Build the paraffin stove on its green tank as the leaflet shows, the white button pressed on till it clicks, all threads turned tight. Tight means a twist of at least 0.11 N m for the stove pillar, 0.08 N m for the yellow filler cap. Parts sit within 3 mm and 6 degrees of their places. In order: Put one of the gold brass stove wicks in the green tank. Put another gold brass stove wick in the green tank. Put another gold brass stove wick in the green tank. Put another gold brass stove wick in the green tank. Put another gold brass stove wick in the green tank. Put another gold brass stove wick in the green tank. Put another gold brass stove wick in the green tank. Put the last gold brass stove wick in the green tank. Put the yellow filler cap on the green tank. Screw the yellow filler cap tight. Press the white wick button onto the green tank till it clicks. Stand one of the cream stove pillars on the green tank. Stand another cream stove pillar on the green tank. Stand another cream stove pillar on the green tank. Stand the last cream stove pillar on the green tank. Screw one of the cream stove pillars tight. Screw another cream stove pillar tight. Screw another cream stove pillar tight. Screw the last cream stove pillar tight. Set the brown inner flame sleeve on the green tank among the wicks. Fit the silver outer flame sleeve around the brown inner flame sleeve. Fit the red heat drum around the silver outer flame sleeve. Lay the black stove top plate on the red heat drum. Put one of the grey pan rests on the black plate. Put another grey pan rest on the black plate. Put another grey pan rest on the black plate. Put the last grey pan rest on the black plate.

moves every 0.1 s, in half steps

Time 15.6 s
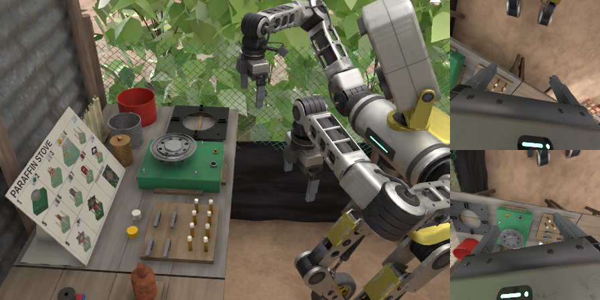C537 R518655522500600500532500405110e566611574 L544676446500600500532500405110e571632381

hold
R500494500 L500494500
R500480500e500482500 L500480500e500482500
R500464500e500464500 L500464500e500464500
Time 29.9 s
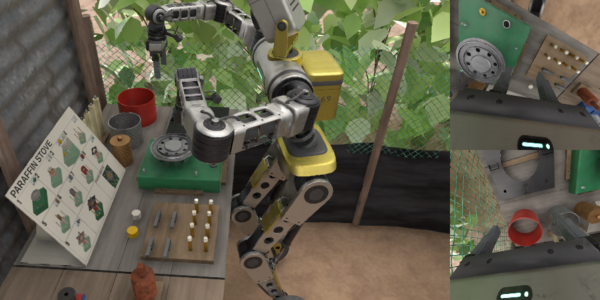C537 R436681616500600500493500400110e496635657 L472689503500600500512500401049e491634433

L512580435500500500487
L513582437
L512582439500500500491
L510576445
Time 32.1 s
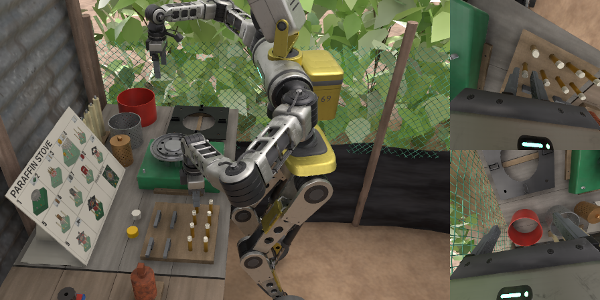C537 R436680617500600500493500400110e496634657 L476726482500600500512500401024e507650420

hold
hold
hold
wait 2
L500478500500500500505
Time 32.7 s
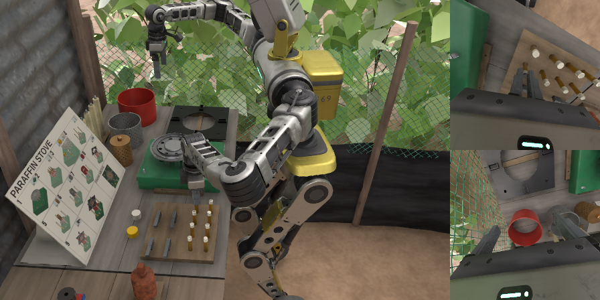C537 R436680617500600500493500400110e496634657 L476726482500600500512500401010e507650420

L499452502
L499428506
L497414512
L489408526
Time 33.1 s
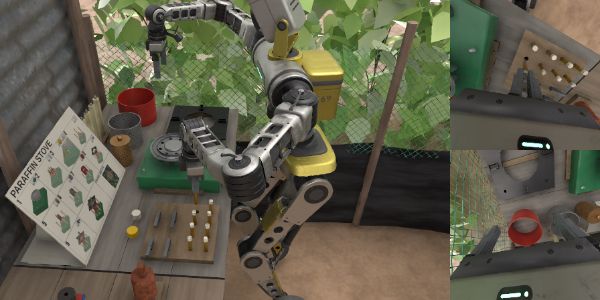C537 R436680616500600500493500400110e496634657 L475711483499600500513500401010e507645419

Re500502500 L483414543e456456529
L476428563499502497500
L469442577
L464458586500500500500
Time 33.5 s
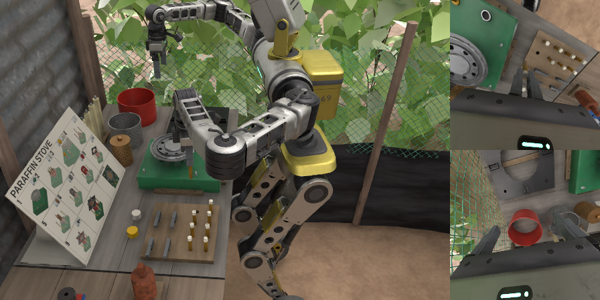C537 R436680616500600500493500400110e496635657 L470695496501600500512500401010e495637429

L462470592
L463482595
L460490595
L460496595e452490593
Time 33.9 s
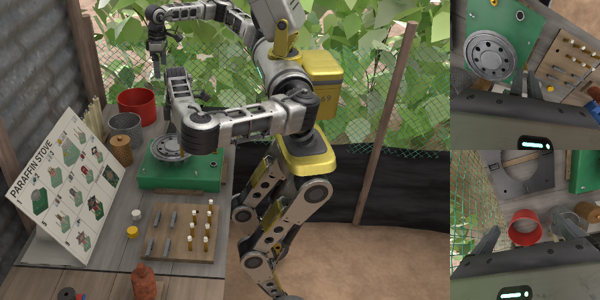C537 R436680616500600500493500400110e496635657 L463690514501600499512499401010e481634447

L462500596
L462502596
L461504594
L465508584
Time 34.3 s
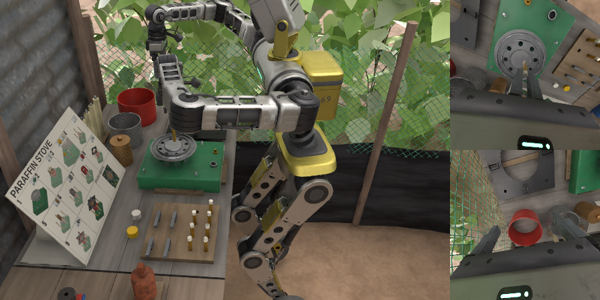C537 R436680617500600500493500400110e496635657 L455690535501600499512499401010e474634468

L470512571
L479518546
L489520521
L496512507
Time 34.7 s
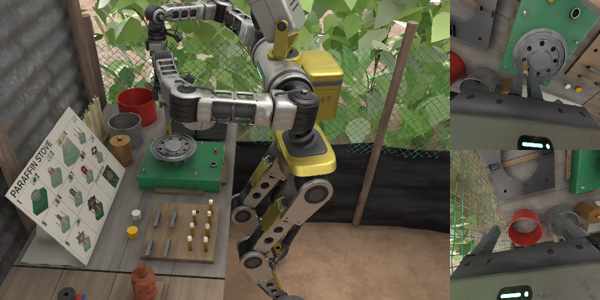C537 R436680617500600500493500400110e496635657 L450693548500600499512499401010e472636480

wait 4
L500500500
hold
hold
L502512501
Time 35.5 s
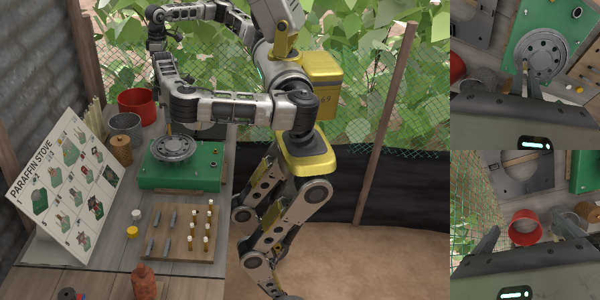C537 R436680617500600500493500400110e496635657 L449694548500600500512500401010e472636480

L502524501
L502532501
L501536498
L500544500
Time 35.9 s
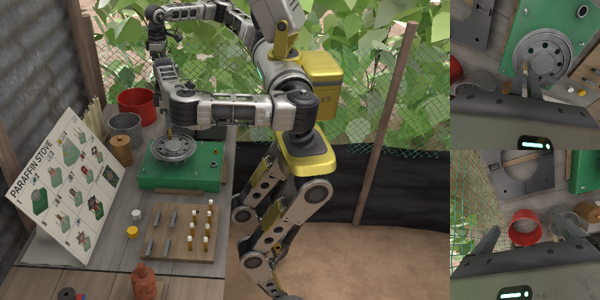C537 R436680617500600500493500400110e496635657 L450701548500600500512500401010e472640480

L500550500501500498500
L500544500
L500532500
L500518500
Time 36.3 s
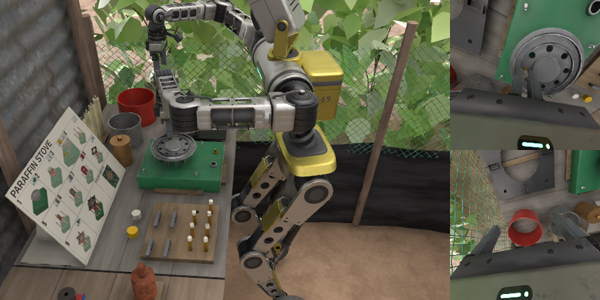C537 R436680616500600500493500400110e496635657 L450710548501600500512500401010e472645481

L500506500
hold
hold
L500500500500500500513
hold
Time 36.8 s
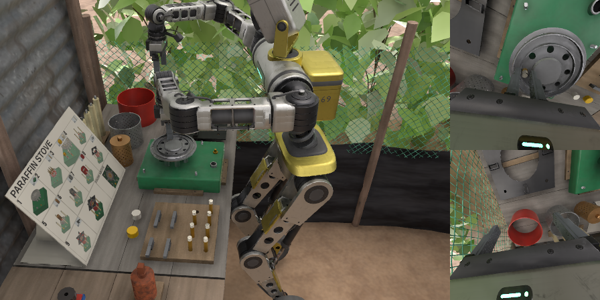C537 R436680616500600500493500400110e496635657 L450711548501600500512500401023e472645481

hold
hold
hold
hold
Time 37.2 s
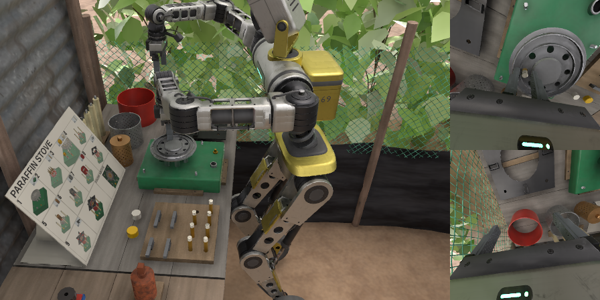C537 R436680616500600500493500400110e496635657 L450711548501600500512500401023e472645481

hold
hold
hold
hold
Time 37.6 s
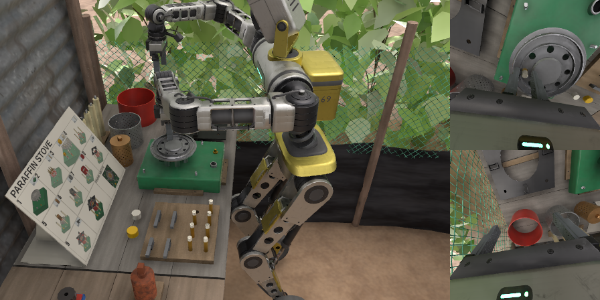C537 R436680616500600500493500400110e496635657 L450711548501600500512500401023e472645481

L500482500
L502466497
L510464480
L521474459
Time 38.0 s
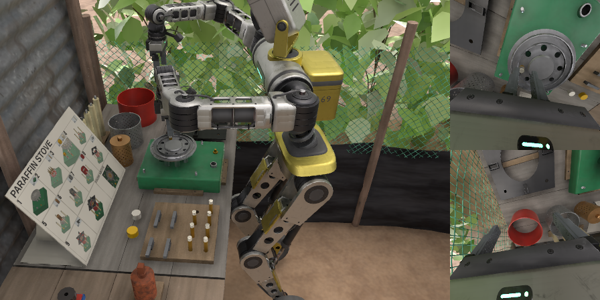C537 R436680617500600500493500400110e496635657 L451705546501600500512500401023e472642478

L536486433
L549498413
L554508404
L555514402
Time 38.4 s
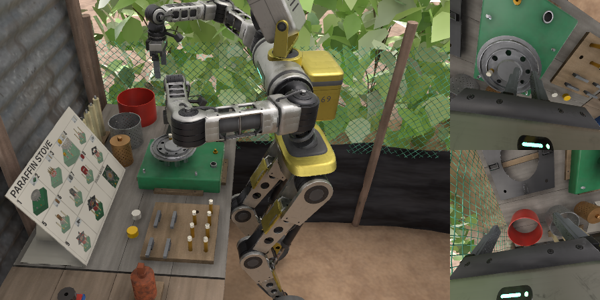C537 R436680616500600500493500400110e496635657 L461704527500600501512500401023e475640460

L557518404
L557522404497500501500e548498407
L554522404
L554524404
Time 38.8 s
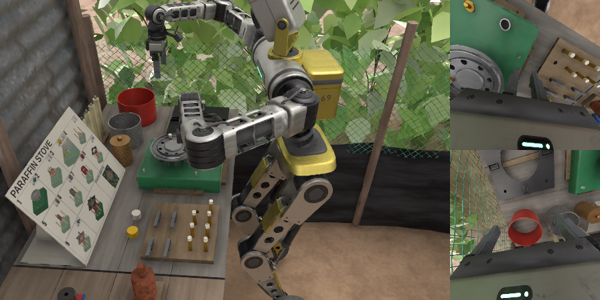C537 R436680617500600500493500400110e496634657 L473709506500600500512500401023e486641439

L554528404
L553528406
L551530414
L543530426
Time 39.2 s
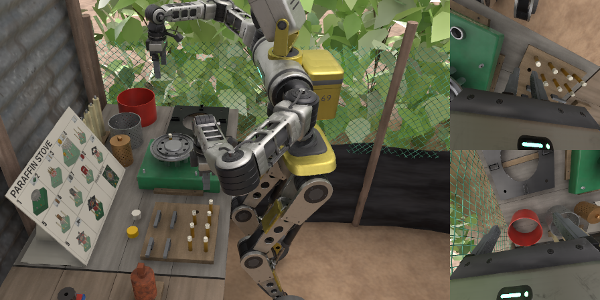C537 R436680616500600500493500400110e496634657 L484715487500600500512500401023e504644421

L529528450
L515526472
L505516489
hold
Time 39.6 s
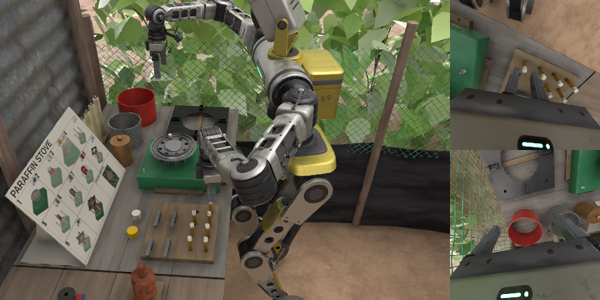C537 R436680617500600500493500400110e496634657 L487719481500600500512500401023e512646416

L500500500
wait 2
L499514502
L499528502502500501500
L497532501
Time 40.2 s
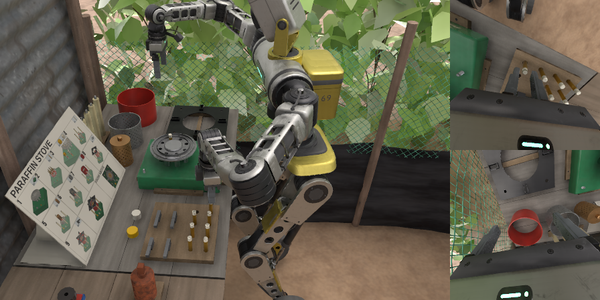C537 R436680617500600500493500400110e496634657 L487722481500600500512500401023e512647417

L498526499
hold
L500504500
hold
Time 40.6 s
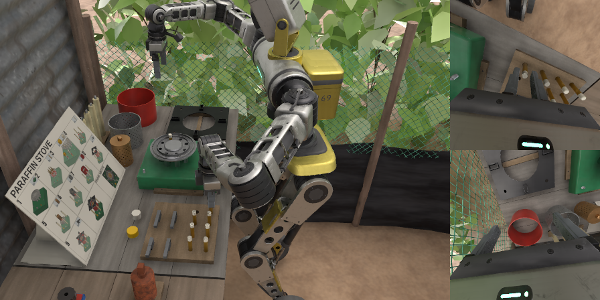C537 R436680616500600500493500400110e496634657 L487726481500600500512500401023e511649417

L500500500500500500484
hold
hold
hold
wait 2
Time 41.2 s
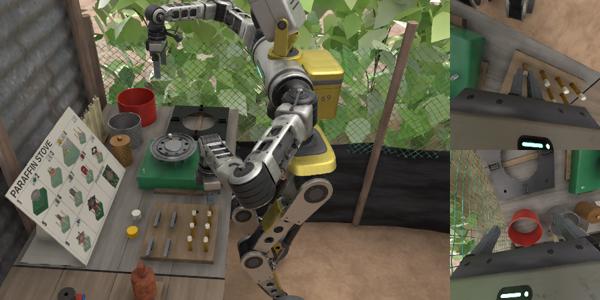C537 R436680616500600500493500400110e496634657 L487726481500600500512500401010e511649417

L500476500
L499450502
L499428506e499462497
Re498500499 L497414512
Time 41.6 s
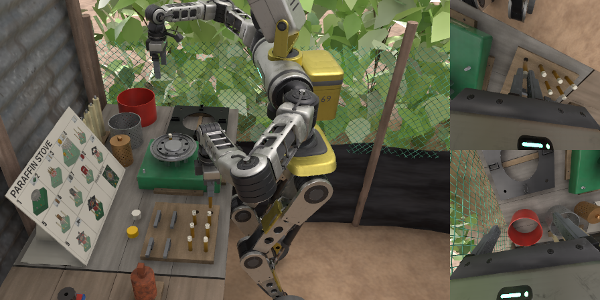C537 R436681616500600500493500400110e496635657 L487716482499600500512500401010e512644416

L488408528
L479412546
L473428563
L466442578
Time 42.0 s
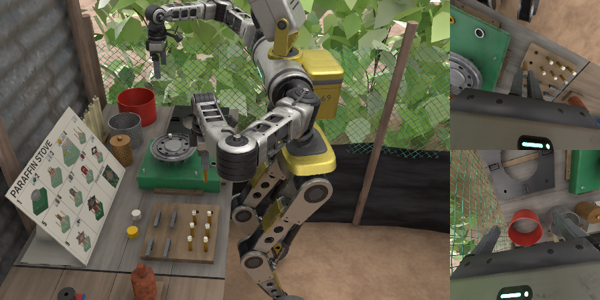C537 R436681617500600500493500400110e496634657 L482696493500600500512500401010e503634422

L463460587
L461472591
L459484594
L458490596
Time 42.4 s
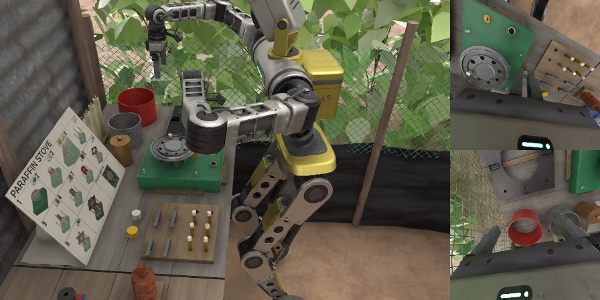C537 R436680616500600500493500400110e496634657 L473691513500600500512500401010e486630440

L458496596e448492592
L458500596e457494593
L458502596
L460504593
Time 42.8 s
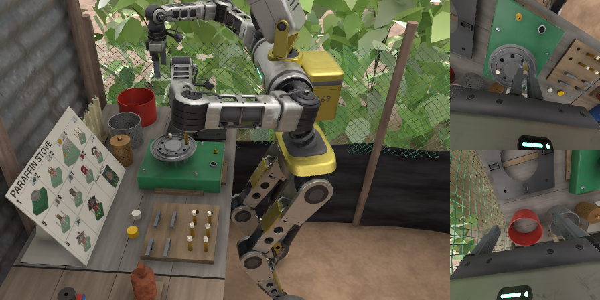C537 R436680617500600500493500400110e496635657 L466691532500600500512500401010e476629461

L463508583501502498500
L467512569
L478518547502500501500
L488520523
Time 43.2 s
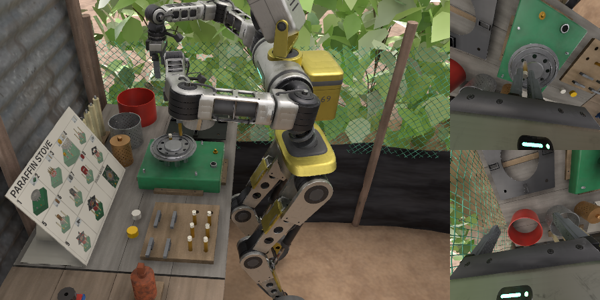C537 R436680617500600500493500400110e496635657 L459694548501600500511500401010e473632476

L495512509
L497504501
hold
hold
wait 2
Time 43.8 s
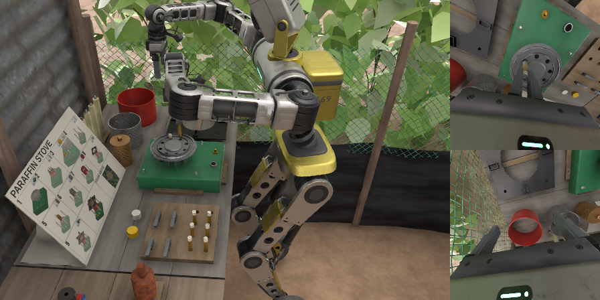C537 R436680616500600500493500400110e496635657 L459695548500600500512500401010e473633477

hold
L500512500
L501524498
L501532498
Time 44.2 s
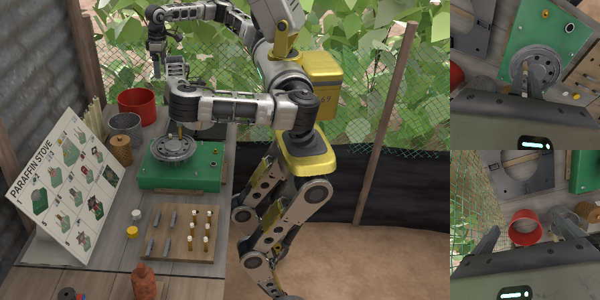C537 R436680617500600500493500400110e496635657 L459698548501600500511500401010e472634477

L500534500
L500544500
L500550500
L500544500
